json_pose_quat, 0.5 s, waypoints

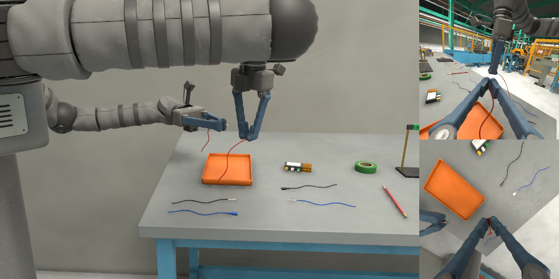R 556 -209 159, 0 3 -100, 8 -100 -3, 7. L 571 -89 158, 0 -100 0, -100 0 0, 0. Camera -83 -785 406, 63 72 -29, 75 -66 0
{"right": {"position": [0.556, -0.209, 0.159], "rotation": [0.017, -0.999, -0.041, 0.000], "gripper": 0.007}, "left": {"position": [0.571, -0.089, 0.158], "rotation": [0.499, 0.499, -0.502, 0.500], "gripper": 0.000}}

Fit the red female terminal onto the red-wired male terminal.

{"right": {"position": [0.564, -0.194, 0.165], "rotation": [0.025, -0.926, -0.375, 0.010], "gripper": 0.000}}
